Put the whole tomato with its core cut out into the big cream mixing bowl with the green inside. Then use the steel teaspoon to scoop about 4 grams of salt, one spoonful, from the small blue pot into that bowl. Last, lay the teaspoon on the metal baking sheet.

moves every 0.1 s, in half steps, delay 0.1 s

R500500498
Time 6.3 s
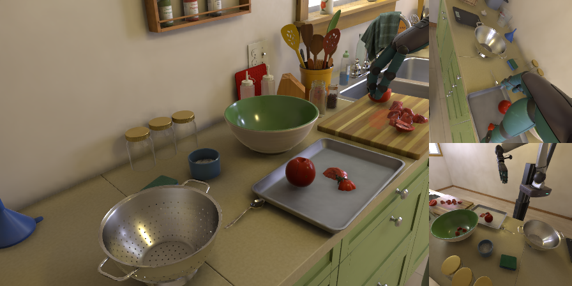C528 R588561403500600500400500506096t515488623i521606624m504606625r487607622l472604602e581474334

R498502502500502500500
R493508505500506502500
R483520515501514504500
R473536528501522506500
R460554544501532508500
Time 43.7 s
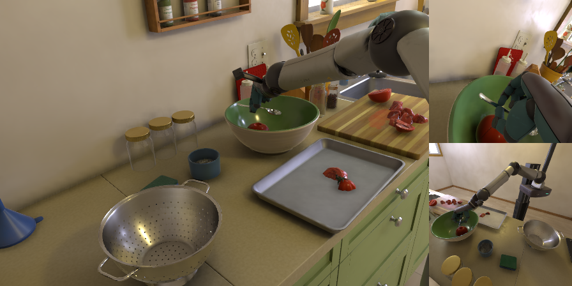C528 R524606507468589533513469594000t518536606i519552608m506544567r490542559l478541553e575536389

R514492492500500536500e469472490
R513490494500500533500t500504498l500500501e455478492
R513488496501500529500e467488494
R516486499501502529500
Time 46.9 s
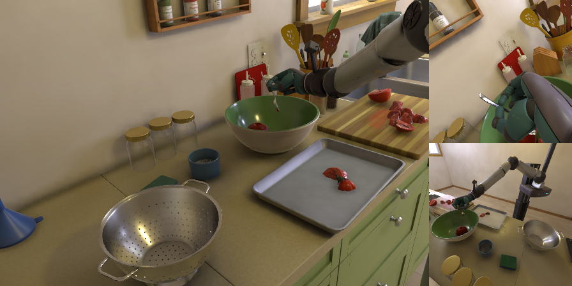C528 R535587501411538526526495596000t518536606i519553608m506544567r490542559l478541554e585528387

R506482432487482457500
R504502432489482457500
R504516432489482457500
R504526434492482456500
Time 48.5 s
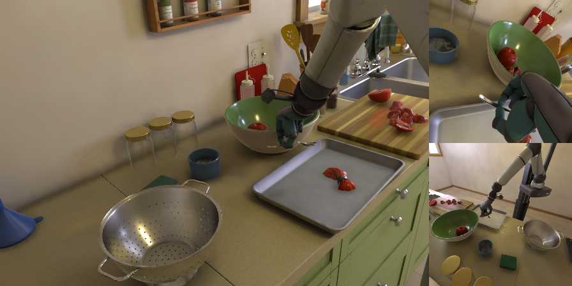C528 R540618456493600495483504598000t517536606i519552608m506544567r490542560l479541554e555503369

R510600445503490474500
R509584459
R509566473
R505544483
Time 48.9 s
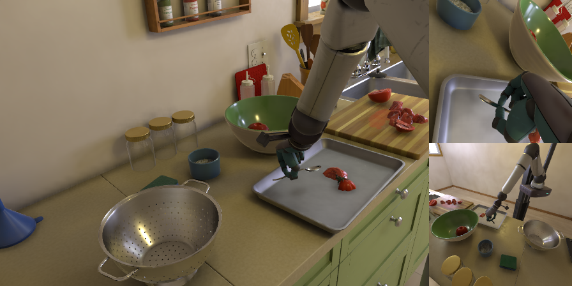C528 R542635447508600496478506597000t517536606i519552608m506544567r490542560l479541554e553508373

R502532490
R501524492
R501520496
hold
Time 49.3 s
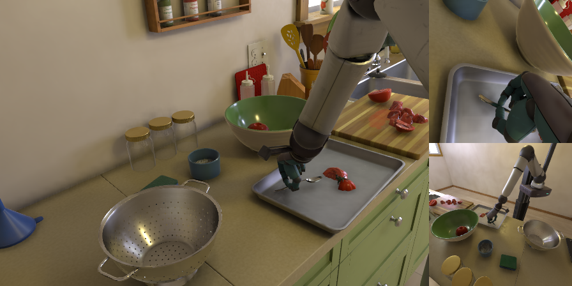C528 R543641445508600496478506597000t517536606i519552608m506544567r490542560l479541554e559512377

R502504498
hold
hold
hold
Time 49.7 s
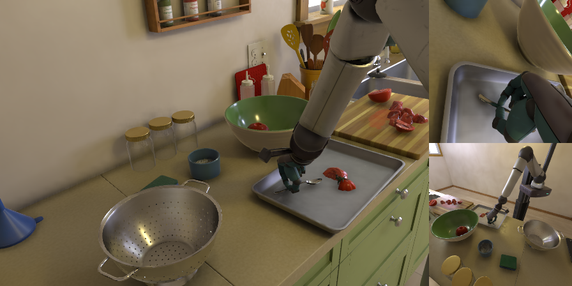C528 R543642445508600496478506597000t517536606i519552608m506544567r490542560l479541554e560513378

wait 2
Rt500502500i500498499
Rt501500500i500499500
Rt500498500i500502500
Rt500495501i499504500
Rt499490501i498513499m500500502r500499502l500499501
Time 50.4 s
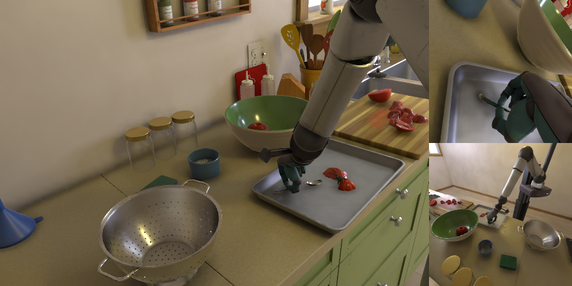C528 R543642445508600496478506597000t518535606i519553608m506544567r490542560l479541554e560513378

Rt500494501r500498503l500499503
Rt500498500i499507500m500500502r500498503l500498503
Rm500500505r500499503l501499503
R500496498m500500505l500500502
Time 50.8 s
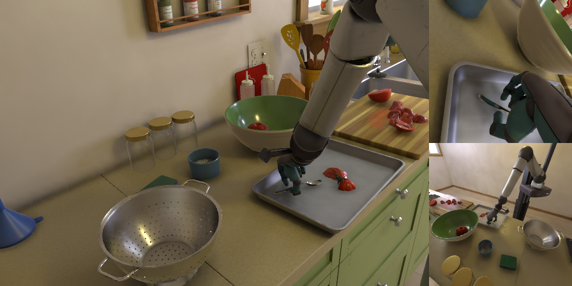C528 R543642445508600496478506597012t517528607i517565608m506544568r490540562l478539557e560513378

R500490498m500500504r500500502
R500480498r500500502l500500501
R500470498m500500501l501500501
R498454498
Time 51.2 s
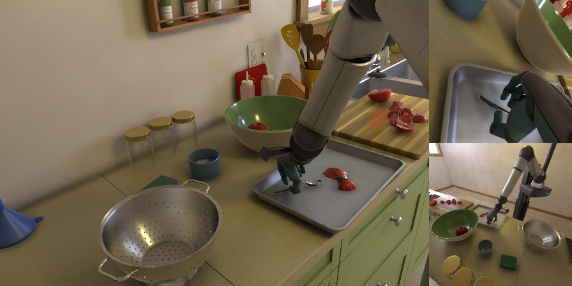C528 R543641445508600496478506597011t517528607i517565608m506543573r490540565l478539559e559512377

R497438495
R493422495
R489408494
R483404493e430456428
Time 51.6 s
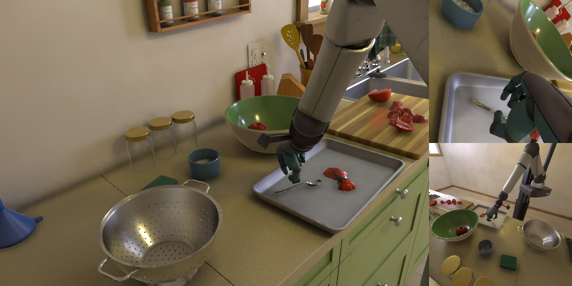C528 R542631445508600496478505597011t517529607i517565608m506543574r490540566l479539559e554506371

R481412493e433466431
R483432493e449478446
R489452496
R496472497
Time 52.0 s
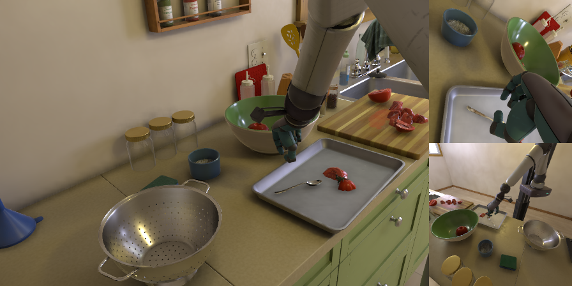C528 R539616444508600496478505597011t517529607i517565608m506543574r490540566l479539559e543499359

R498486498
hold
hold
hold
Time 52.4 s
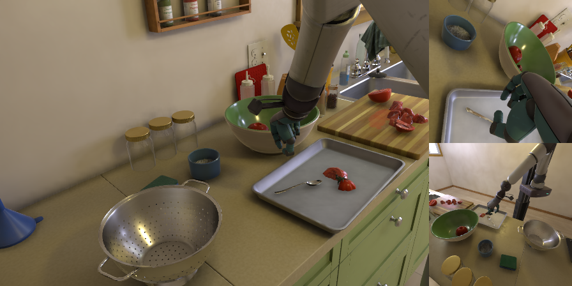C528 R538612444508600496478506597011t517529607i517565608m506543574r490540566l479539559e541498357

hold
hold
R504498499
hold
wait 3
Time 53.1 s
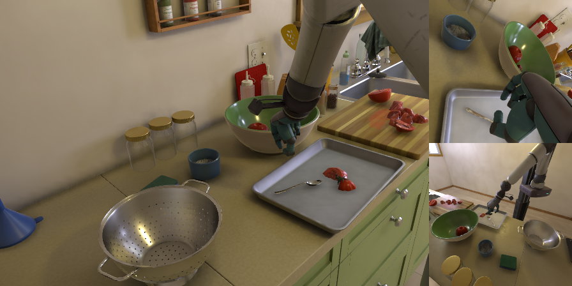C528 R538612444508600496478506597011t517529607i517565608m506543574r490540566l479539559e541498357

hold
hold
hold
hold
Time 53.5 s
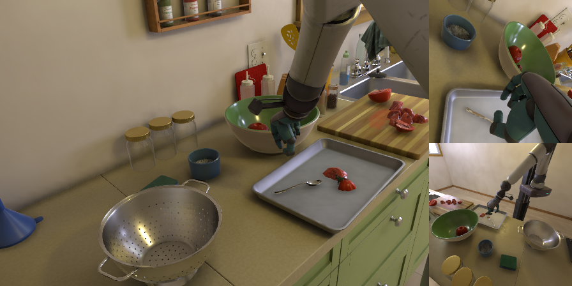C528 R538612444508600496478506597011t517529607i517565608m506543574r490540566l479539559e541498357

hold
hold
hold
hold
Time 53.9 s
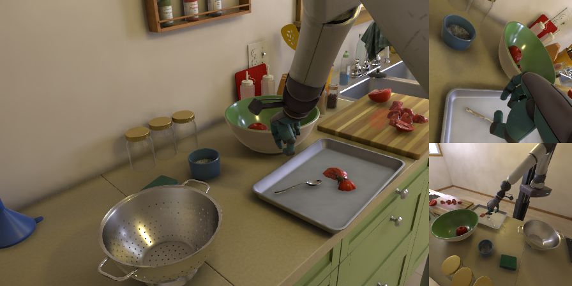C528 R538612444508600496478506597011t517529607i517565608m506543574r490540566l479539559e541498357

done
